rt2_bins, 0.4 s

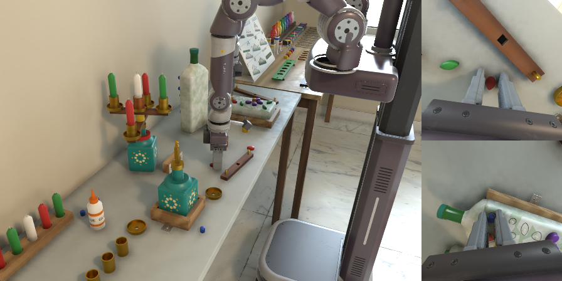R 476 -129 75, 0 0 -100, -87 -49 0, 17. L 351 306 13, 0 0 -100, -37 93 0, 27. Base. Camera -3 1253 659, 32 -81 -49, -92 -38 2

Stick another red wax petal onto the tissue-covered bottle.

0 128 128 130 128 128 128 182 128 128 130 128 128 128 219 128 128 128
